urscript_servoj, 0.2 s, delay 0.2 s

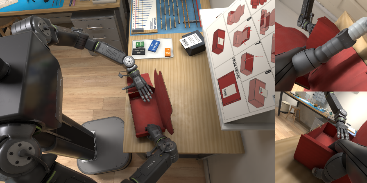R joints 38 34 -67 70 -72 67 100, 403 -111 821, -30 15 -94, -9 98 18, 11, tips 15 27 104, 17 50 104, 4 52 103, -10 55 101, -25 52 91. L joints 11 40 -46 82 115 -35 -106, 421 132 794, 27 -35 -90, -18 90 -40, 81, tips 102 -1 26, 24 -120 82, 4 -126 89, -15 -122 82, -34 -97 79. Torso joints 840. Base. Camera 409 -301 1723, -2 44 -90, 98 -16 -10
servoj([0.6677, 0.5936, -1.1763, 1.2140, -1.2572, 1.1688, 1.7528]) # right
rq_move(219) # right
set_thumb([0.015, 0.027, 0.104]) # right
set_index([0.017, 0.050, 0.104]) # right
set_middle([0.004, 0.052, 0.103]) # right
set_ring([-0.010, 0.055, 0.101]) # right
set_little([-0.025, 0.052, 0.091]) # right
servoj([0.1907, 0.7014, -0.7952, 1.4287, 2.0151, -0.6090, -1.8437]) # left
rq_move(0) # left
set_thumb([0.102, -0.001, 0.026]) # left
set_index([0.024, -0.120, 0.082]) # left
set_middle([0.004, -0.126, 0.089]) # left
set_ring([-0.015, -0.122, 0.082]) # left
set_little([-0.034, -0.097, 0.079]) # left
set_torso([0.840])
set_base([0.000, 0.000, 0.0000])

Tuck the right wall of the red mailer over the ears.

servoj([0.6950, 0.7382, -1.2103, 1.5382, -1.4242, 1.0026, 2.0443]) # right
rq_move(96) # right
set_thumb([0.013, 0.006, 0.105]) # right
set_index([0.017, 0.073, 0.105]) # right
set_middle([0.004, 0.073, 0.106]) # right
set_ring([-0.010, 0.072, 0.102]) # right
set_little([-0.026, 0.074, 0.092]) # right
servoj([0.1803, 0.6972, -0.7900, 1.4274, 2.0141, -0.6044, -1.8664]) # left
set_thumb([0.102, -0.001, 0.025]) # left
set_index([0.024, -0.119, 0.083]) # left
set_middle([0.004, -0.126, 0.088]) # left
set_little([-0.034, -0.098, 0.079]) # left
set_base([0.000, 0.000, -0.0001])
